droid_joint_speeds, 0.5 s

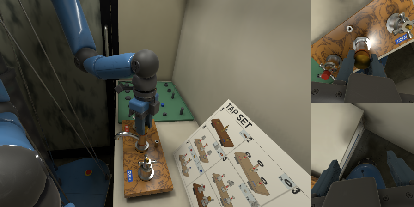R joints 43 -5 121 0 -102 0, 344 -463 132, 18 -16 -97, -68 -73 0, 94. L joints -42 22 90 -1 -108 9, 446 -114 145, 6 -4 -100, -55 -83 0, 31. Torso joints 792. Base. Camera 433 -507 511, 8 83 -56, 99 -2 11

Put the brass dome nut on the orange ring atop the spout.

[0.00, 0.00, 0.00, 0.00, 0.00, 0.00, 0.00, -0.01, -0.02, 0.00, -0.01, 0.03, -0.02, 0.51, 0.000, 0.000, 0.000, 0.000]
